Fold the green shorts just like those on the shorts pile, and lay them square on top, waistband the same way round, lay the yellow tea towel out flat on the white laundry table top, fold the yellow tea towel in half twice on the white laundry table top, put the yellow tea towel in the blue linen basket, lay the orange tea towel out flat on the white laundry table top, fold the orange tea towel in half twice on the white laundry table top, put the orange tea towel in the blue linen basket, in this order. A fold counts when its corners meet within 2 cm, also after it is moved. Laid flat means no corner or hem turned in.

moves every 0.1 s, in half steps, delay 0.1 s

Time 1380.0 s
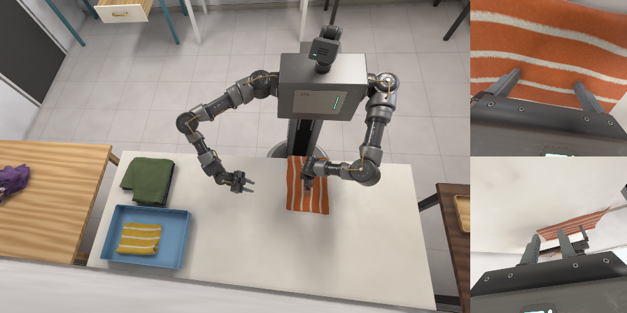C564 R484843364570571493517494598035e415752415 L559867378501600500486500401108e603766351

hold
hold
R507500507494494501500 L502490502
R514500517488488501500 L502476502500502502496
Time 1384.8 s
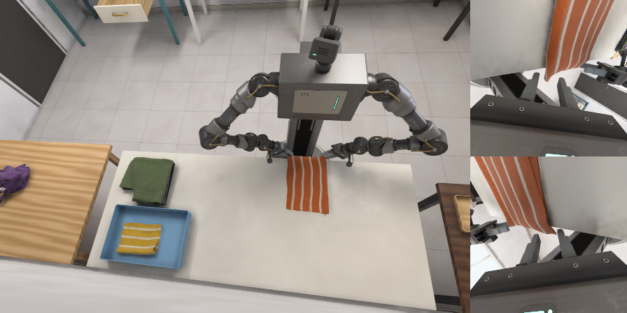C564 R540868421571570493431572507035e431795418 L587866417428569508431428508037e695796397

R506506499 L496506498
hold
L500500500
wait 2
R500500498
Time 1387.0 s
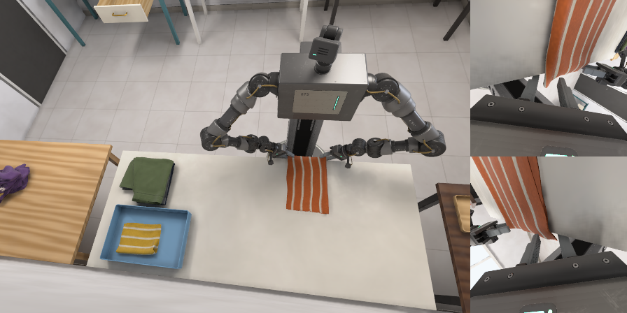C564 R540869419571570493431572507035e432795417 L586867415428569507431428507037e694796396

R500496500500500498490 L500498500502500500488
R500496500
R500496500500500500493 L500498500500500500494
R500496500
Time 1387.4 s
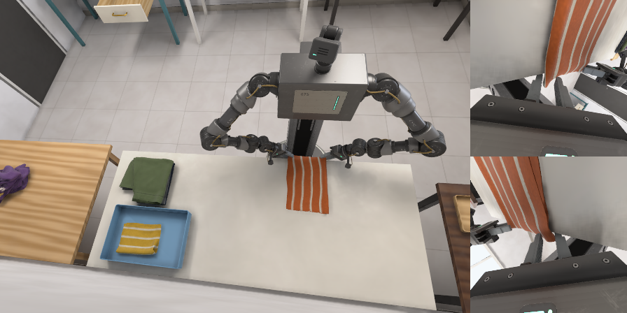C564 R540868419572569493431572507018e432795417 L586867415428569508431428507019e694796396

R500496500500500500495 L500500500500500500494
R500494502 L500500500
L500498500
hold
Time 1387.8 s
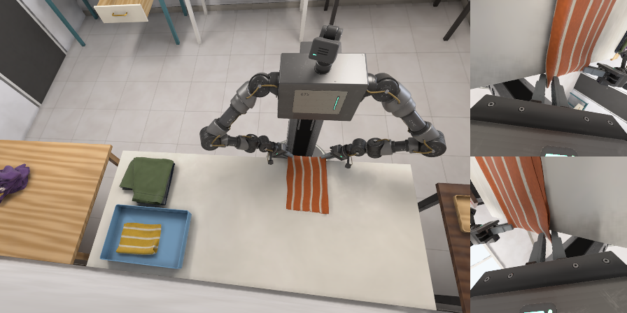C564 R540867419572569493431572507013e431795417 L586866415428569508431428507013e695796396

R500498500
R500498500500500500494 L500500500500500500494
R500500500500500500494 L500500500500500500494
L500500500500500500495
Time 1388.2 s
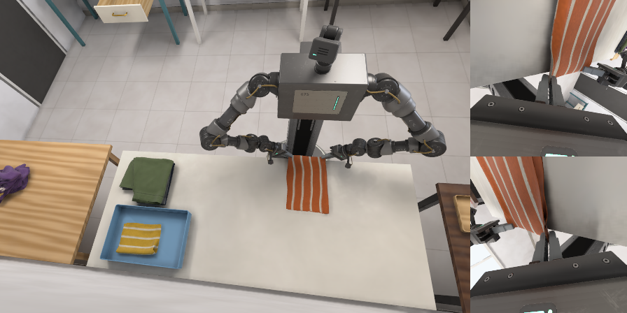C564 R540867419572569493431572507005e431795417 L586866415428569508431428507004e695796396

hold
hold
hold
hold
hold
hold
hold
R500500500
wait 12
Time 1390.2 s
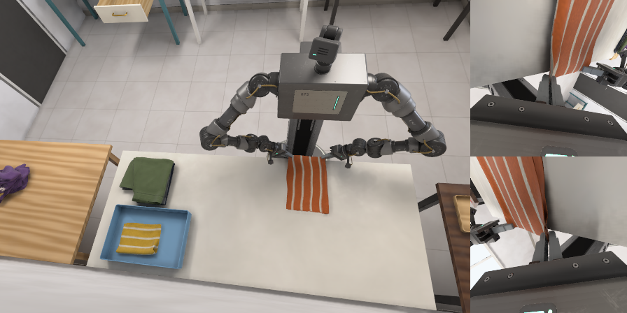C564 R541867419572569493431572507005e431795417 L586866415428569508431428507003e695796396

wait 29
R500498500
R502496500
R502496500
R500498500500500500495
hold
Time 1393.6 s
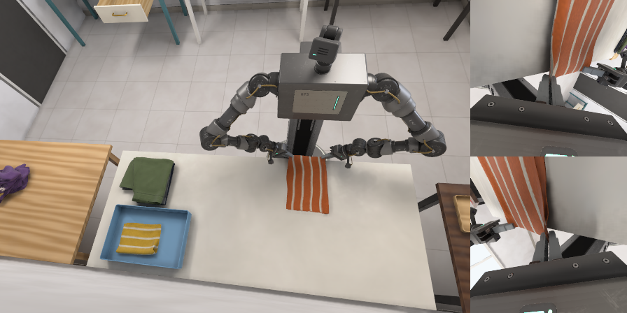C564 R541866419572569493431572507004e431795417 L586866415428569508431428507003e695796396

hold
R498504500500500502500
hold
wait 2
R498496498504504502500 L502494500502498500500
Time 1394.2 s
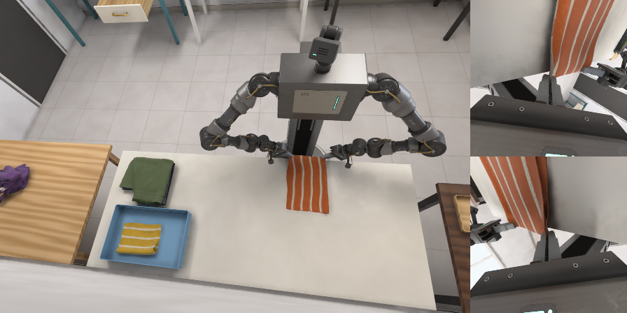C564 R541866419572569493432573507003e431795417 L586866415428569508431428507003e695796396

R498488496506506501500 L500484496506494499500
R497480490512512497500 L499476490512488501500
R496474484520518494500 L498472484518484502500
R498474478523520492500 L498474478522480504500
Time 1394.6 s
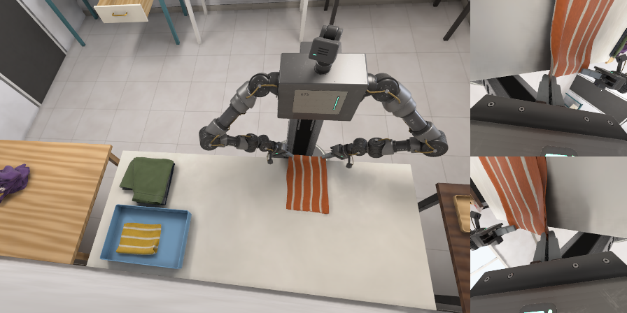C564 R541862418573568493434573519003e430792417 L585862413427568508432427496003e696794395

R497476474523520492500 L497476474525478506500
R495478470523522490500 L499478470527478505500
R495480470523522490500 L499480470527480505500
R495480472523520490500 L499478472527480505500
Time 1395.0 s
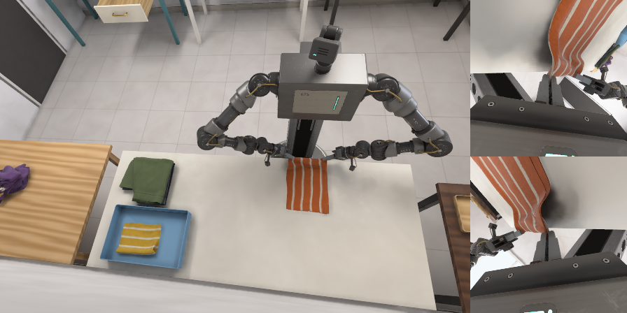C564 R541857412577563492444573540003e428788415 L585857408423563508437427472003e697790393

R495480472525520489500 L499478472525480506500
R493480475525518489500 L499478472527482507500
R493478475525518487500e491478493 L499478474527484507500
R495478474525518485500 L499478474527484507500
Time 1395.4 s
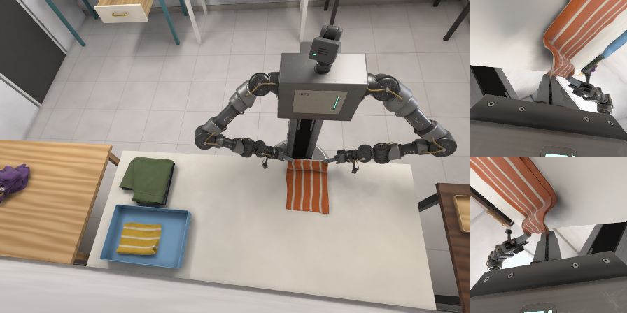C564 R540853407581558493457568559003e426785414 L584853402419558510446432451003e698787391

R495478474527518485500 L499478474527484509500
R494478477527516487500 L499476474527484509500
R494476477525516487500 L499476474529484509500
R495476474525516485500 L499478474529484509500
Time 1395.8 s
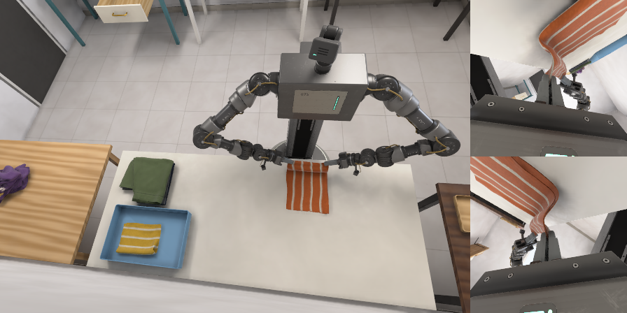C564 R539848402586551493471559575003e425782414 L583848397414550511456440433003e700785391

R495476472525518485500 L501478472527482509500
R495478472525516485500 L499476472527482509500e506488497
R495478472525516485500 L499476470527484509500
R495476470527514487500 L499474470529486507500
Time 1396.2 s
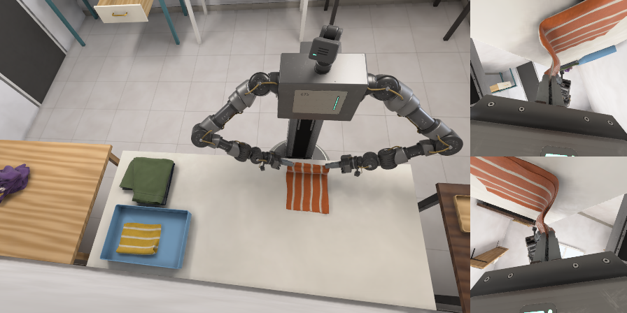C564 R539843396590542491486547587003e424781415 L583843391410542510469453418003e701783390

R495474470529514489500 L499472468531488505500
R495470468529512489500 L499472468531490505500
R495470468527510487500 L499470466529490507500
R495472468527510487500 L497470466529490507500
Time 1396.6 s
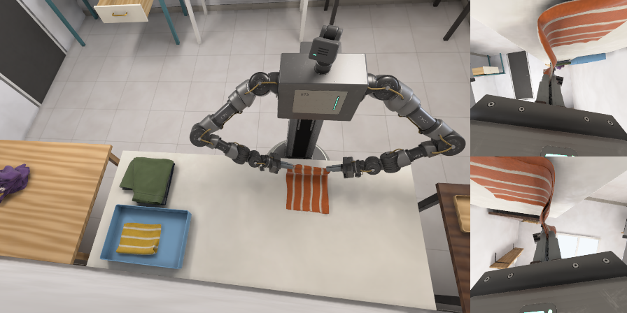C564 R538837390593536492497530596003e423778414 L582837384407536511478470407003e701780389

R495472466527512489500 L497472466529488505500
R495476466527512489500e499488492 L497476466529490505500
R496478464529510489500 L498478464529488505500
R496486464529510491500 L498486462530488503500
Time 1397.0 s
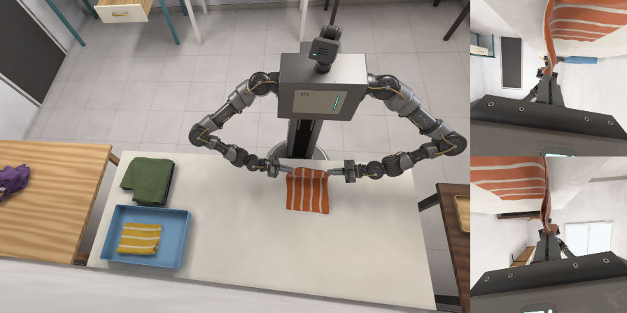C564 R537832382595530491507509599003e423776413 L582832377405530510486490401003e700779388

R496494464527512493500 L498494464530488501500
R494502464528512499500 L496500462530490497500
R494508464530512503500 L496508462529490491500
R494512462531512507500 L496514462529490487500
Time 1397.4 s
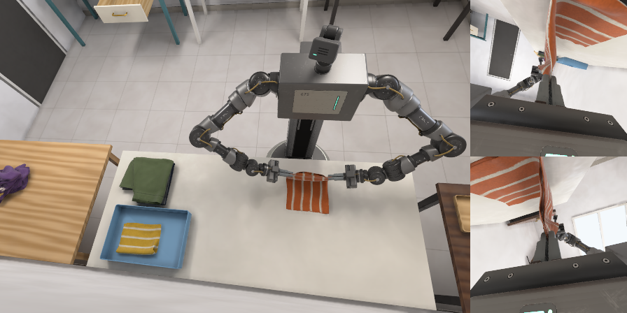C564 R536832375595530489515488598003e424776410 L581832369405530510494512401003e698780385

R494518462531510507500 L498518460527488485500
R494520464529510507500 L498520462527488485500
R494522464529510507500 L498522464527490487500
R495522466529510509500 L498520464527490487500e479496474
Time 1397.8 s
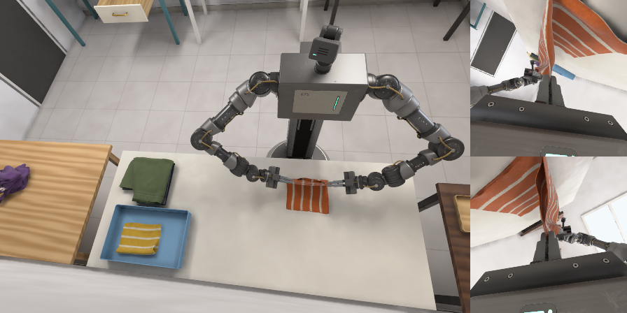C564 R536836367592537489523468592003e427776406 L580836361407537509504532405003e695780381

R495522468531512509500 L498520464529488487500e479494474
R495522470529514509500 L499522468527488485500
R495522472529514509500 L499524472525486485500
R493524475527514509500 L499524472525484485500
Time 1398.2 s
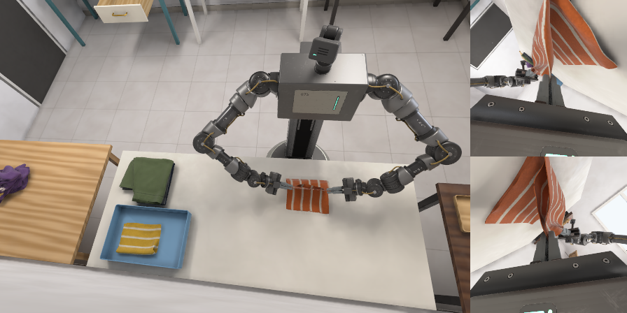C564 R535841360589544490534451580003e430776402 L579841354410544509516549414003e691779377

R495526474527516509500e514496479 L499524474525484485500
R496526476527516509500 L501526474527484485500
R494526477527516509500 L499526474525484485500
R494526479529516509500 L500524476525486485500
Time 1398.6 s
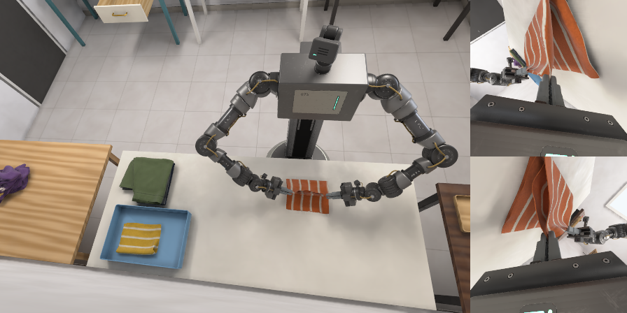C564 R534846355585551490545439565003e433777397 L579846349414551507530562428003e687781373

R494524479529516509500 L500524478525486485500
R496522478527516509500 L500522478525484485500
R496522480527516509500 L502522478525482485500
R496522480527516509500 L502520480525482485500
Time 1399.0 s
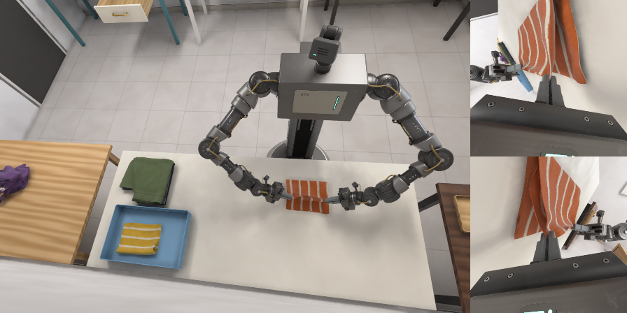C564 R534851350581558491555430545003e437777394 L578851344419558508544570444003e682782370

R494520482525518510500 L502520480523482486500
R494520482525520510500 L500518480523482486500
R494518484525520508500 L500518482523482488500
R495514488521516506500 L501514486519484488500
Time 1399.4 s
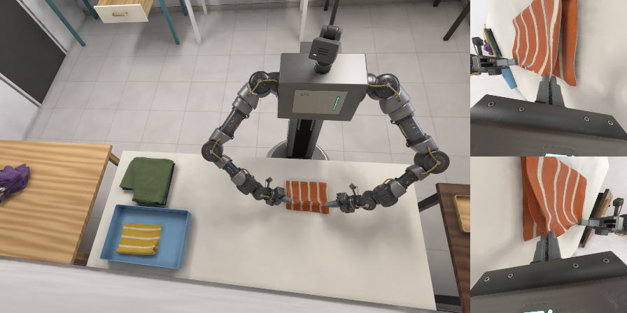C564 R533855346576564492564427524003e441778391 L578855340423563508557574463003e678783368

R497510490515510507500 L503510492513488491500
R498506496 L504504496
R498502500502502502500 L504502500502498498500
L502500500
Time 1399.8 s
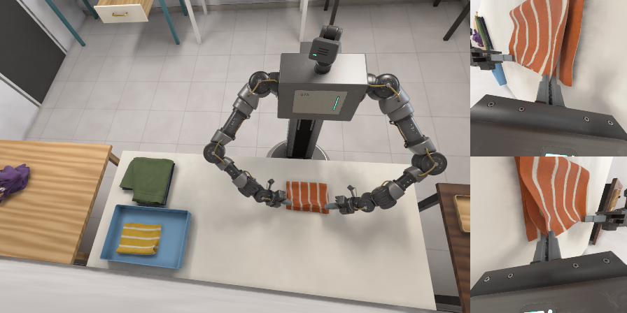C564 R533856345575566492566427515003e442779389 L578856338425566508562573471003e676783367

R496500502
hold
R496504500500500502500 L502502500
R496506496502502502500 L502504498502498498500
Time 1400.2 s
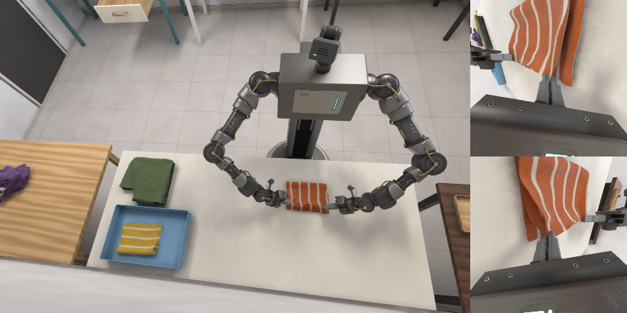C564 R533856345575566492567427515003e442779389 L578856338425566508562573471003e676783367

R497508494504504504500 L501508494504496496500
R497510492504504504500 L499510490506496495500e489494491
R497512492506504503500 L499510490506496495500
R497514492506504503500 L499510490506496495500
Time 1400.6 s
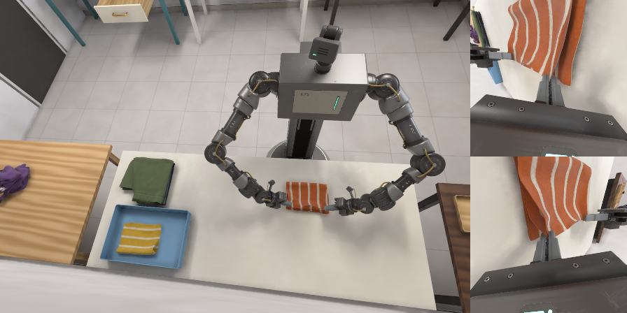C564 R533858343573568492568427510003e444779388 L577858336427567508564573476003e673782365

R497512492507506505500 L501512490504494496500
R497512490507506505500 L501510490504494496500
R497512492506506503500 L501510492506494495500
R497512492504504502500 L501510490506496495500
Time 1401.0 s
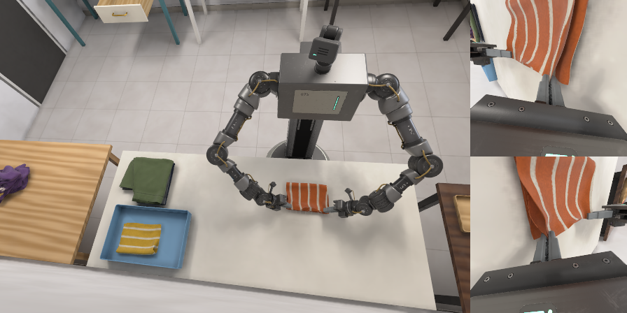C564 R533861341571570493570429504002e446780387 L577860334428569507567572482003e671783364

R497514492504504502500 L499512490506496495500
R497514492506506501500 L499512492504494496500
R497510494e507498493 L501508494504496498500
R500506496502502502500 L502506496
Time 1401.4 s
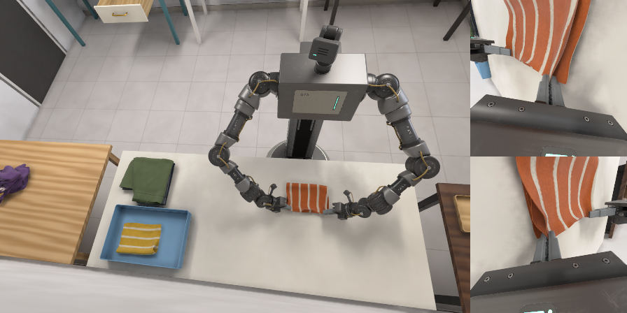C564 R532864340571570493570429499002e448781386 L577862333429570508569571486003e669784363

R498502496502502502500 L502502498502498500500
R498502500
hold
L502500500500500498500
hold
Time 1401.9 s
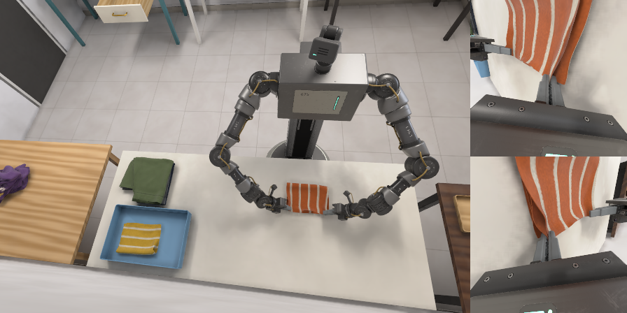C564 R532864339570571493571429498002e449781385 L577863332429570508569571487003e668784363

hold
R502496500500500500511 L498496502500500500511
R504492502 L494492503
R504494502
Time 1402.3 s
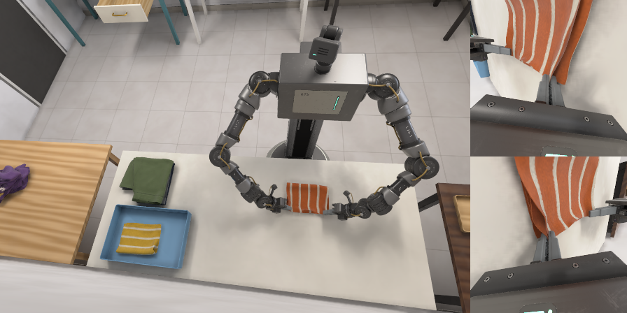C564 R533863339570571493571429498002e449781385 L576862333430571508570571487014e668784363

L496496500
hold
hold
L500500500
hold
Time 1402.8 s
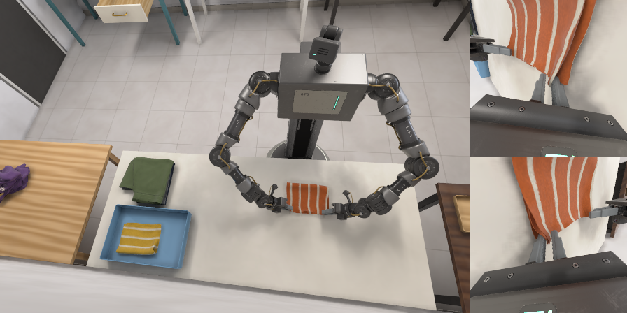C564 R533863339570571493571429498013e449781385 L576862333430571508570571487014e668784363

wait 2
R496498500 L504500500
R490498501500500502503 L510500499500500500503
R484498502 L518498498
R480498502500500500505 L520496498500498500505
R478496502 L522496498
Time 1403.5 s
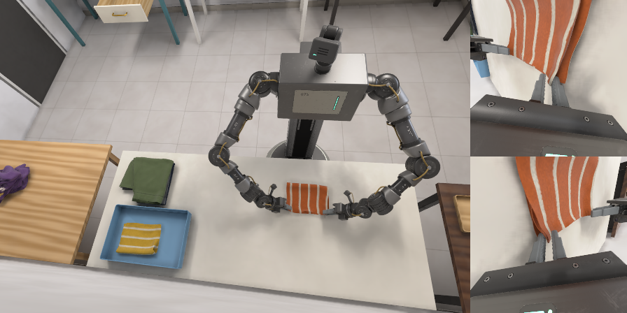C564 R531863339570571493571430498013e447780386 L578862332430571508570571487019e670783364

R478494502500500500507 L522496500500500500503
R478494502498500500500 L522494500
R480492502498498500500 L520492498500500498503
R480490504496496500500 L518490498500500496500
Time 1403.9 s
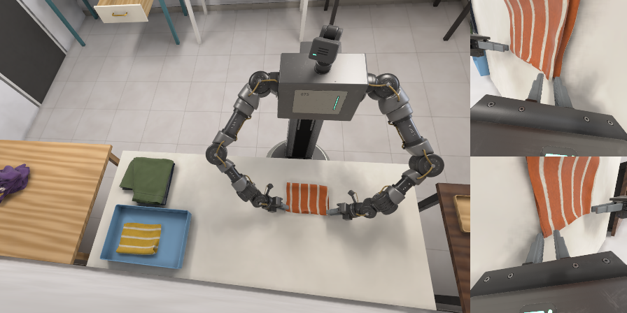C564 R526862340570571492571430498020e444778388 L583861332430571507570570488025e674782365

R480488504496496500505 L518488500499500494503
R482486504496494500500 L518486502499500494500
R484484504494494501500 L516484502500500496503
R486482505494494501500 L512482501500500496500
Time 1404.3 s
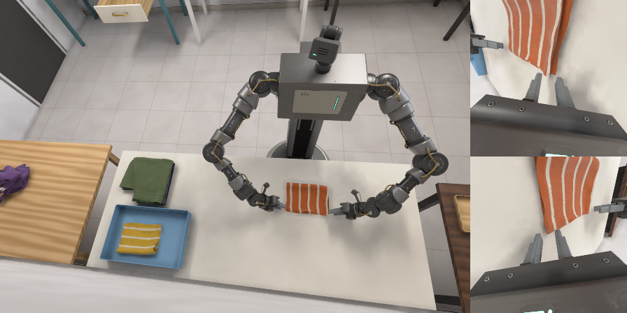C564 R522859340570571493571430503025e441776389 L587858332432573507572568487031e676779365

R488482505496496500504 L510482501499500494503
R488480503496496500500 L510478501
R490480503496496500500 L508480503500500496500
R494482503496496500500 L506484503500502496500e505480493
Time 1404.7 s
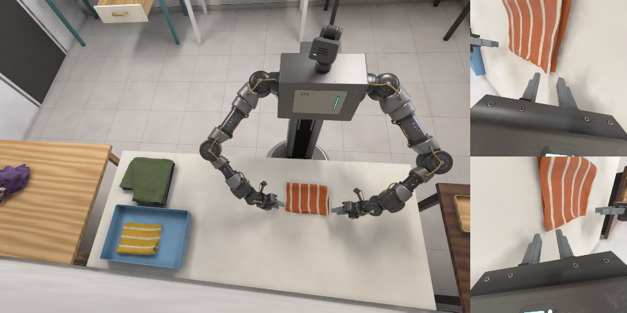C564 R519855341570571492572431508029e438773391 L589854332435576506575565487034e679776365

R496488504 L504488502
R496494502
hold
hold
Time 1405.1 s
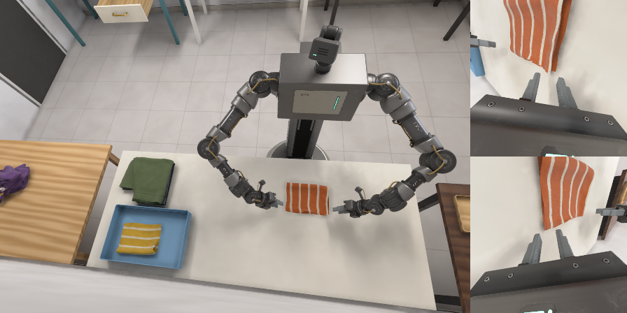C564 R519853342570571492572431510029e437772391 L590852332436577507575564486034e679774364

hold
hold
hold
hold
L500498500
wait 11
R492496503494494501500e494488501 L492496505499498494508
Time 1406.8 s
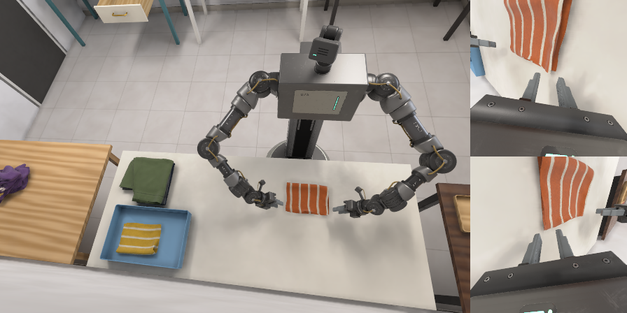C564 R519853342570571492572431510029e437772391 L590852332436577507575564486034e679774364

R480490506488488501500 L483492510499498488522
R467486511482482502500 L473488515498500482500
R460486518478478500503 L468486517498500476534
R458484522476474500500 L464488520497500474500
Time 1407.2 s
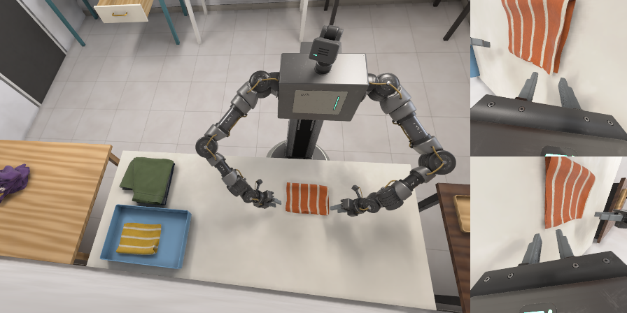C564 R514851344570571492571433523029e432768394 L586850334444582505581557486056e674771360

R462486524476474502500 L462492522497500474518
R468486523476474502500 L462496522499500474500
R470488525476474502500 L462496522498500476507
R471492527474474503500 L458502524498500476500
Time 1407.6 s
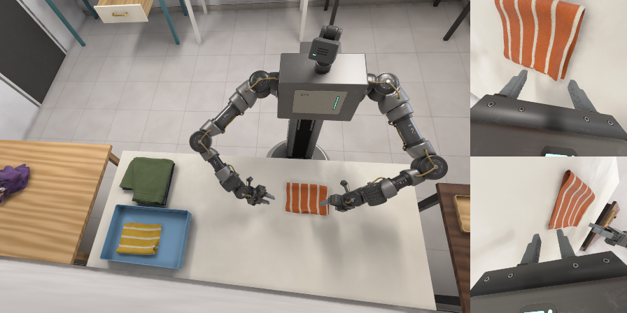C564 R506848349570571493565441548032e427764399 L578849339460592504591540486088e660768353

R473494533474474503503 L456508526498500476507
R476494537476476502500 L453514529498498476500
R478492538476476502504e478480526 L451518529498498478507e400496482
R480494540476474502500 L453522529498500478500
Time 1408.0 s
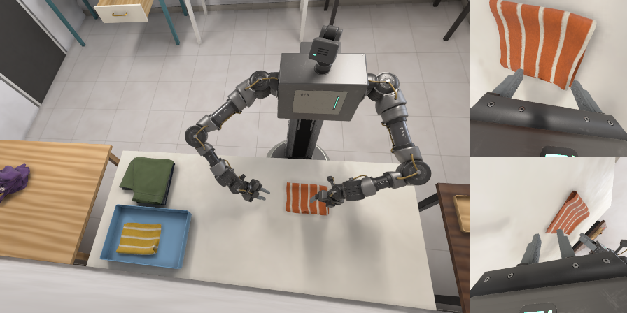C564 R501847356570571493555453569037e422761406 L568851345476597502596524486102e641768348

R482494540476474502500 L458524526498500478505
R486496540476476502500 L466526521498498478500
R488494539474476503503 L474524517498498480500
R490494539474474503500 L481526512499500486500
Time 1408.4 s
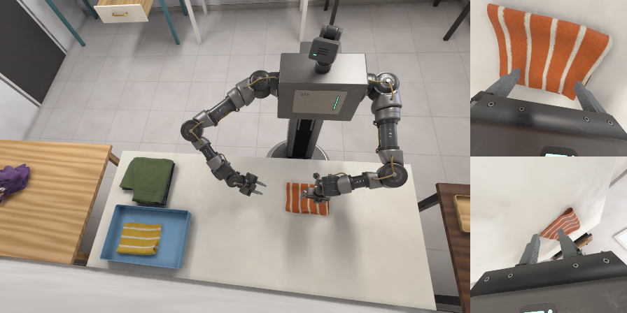C564 R497845364570571493541468585040e417758412 L560856349492600500599508487108e621769348

R492494537476474502500 L487526507499500492500
R496496537476474502500 L492528503499500494500
R497496534476476502500 L494528503499500494500
R499496528480480502500 L496524502
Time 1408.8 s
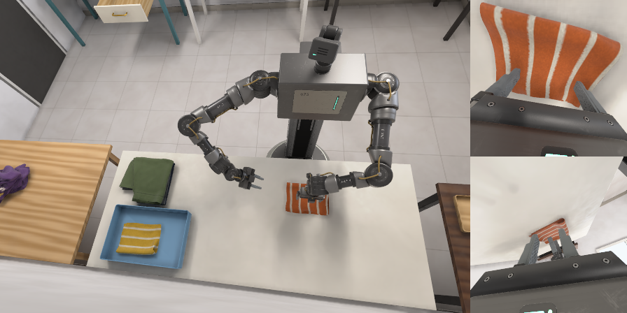C564 R496844372570571493524485596040e414757418 L558862351498600500599501487108e614772350

R498498520486486501503 L496516502500500498500
R499498512492492501500 L500508500
hold
R502500500
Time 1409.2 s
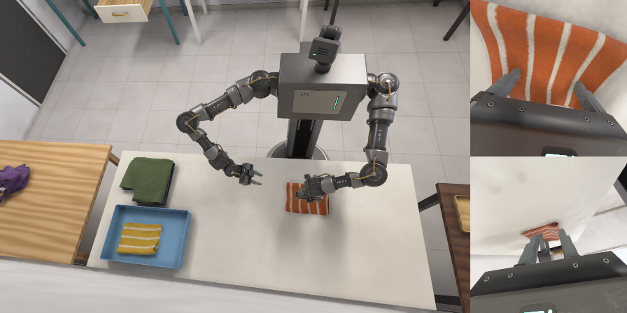C564 R495844376570571493516494599043e413757420 L557865351500600500599500487108e613773351

L500500500
hold
hold
L500500500
L500502500
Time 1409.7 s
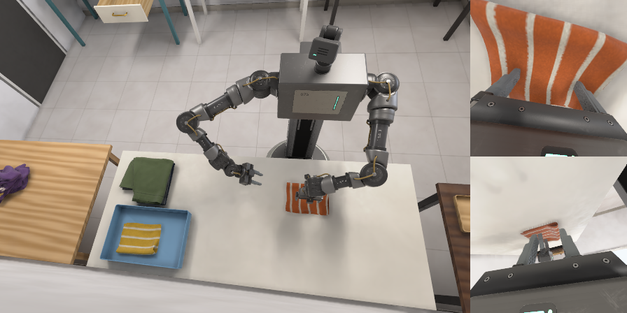C564 R495844376570571493516494599043e414757420 L557865351500600500599500487108e613773351

L500506500
L500508500
L500508500
L500508502500502500500
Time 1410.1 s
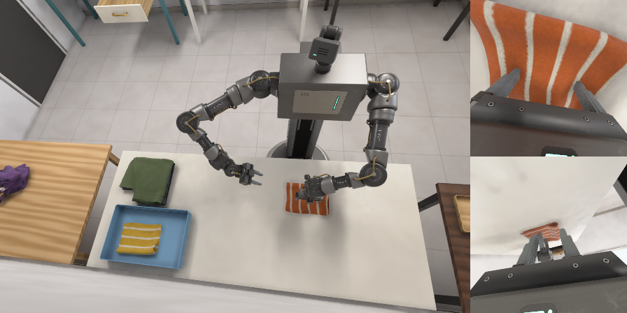C564 R495844375570571493516494599043e414757420 L557866351500600500599500487108e613774351

L502508502
L502506500
L500500500
hold
hold
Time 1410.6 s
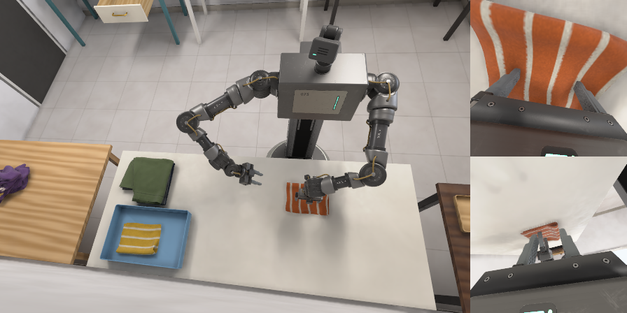C564 R495844376570571493516494599043e414757420 L557867351500600500599500486108e613775351

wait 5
L502502500
hold
hold
hold
hold
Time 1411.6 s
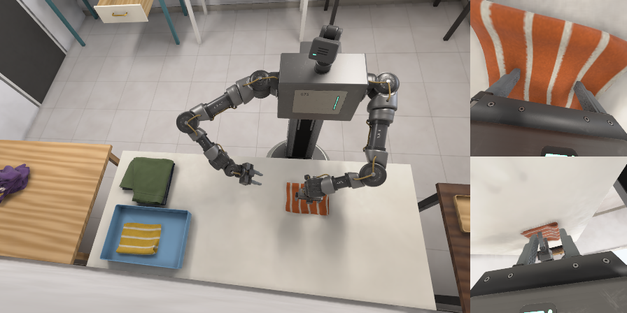C564 R495844376570571493516494599043e414757420 L557867351500600500599500486108e613775351

L500504502500504500500
L500504502500512500500
L502502504500520500500
L503502506500526500500
L503502508500530500500
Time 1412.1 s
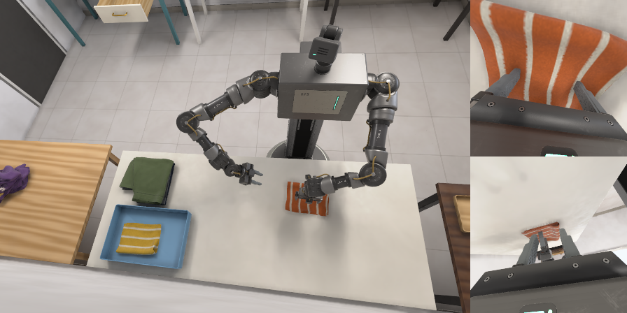C564 R495844376570571493516494599043e414757420 L557867352500600500597500476108e613774351

L501502508500532500500
L501504508500534500500
L501502508502534500500
L501502508502532500500
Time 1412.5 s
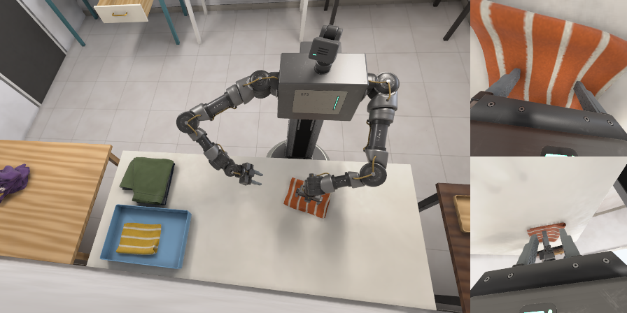C564 R495844376570571493516494599043e414757420 L557867353500600500589500455108e612773351

L501502508500532500500
L501502508500532500500
L501504510500532500500
L501502510500532500500
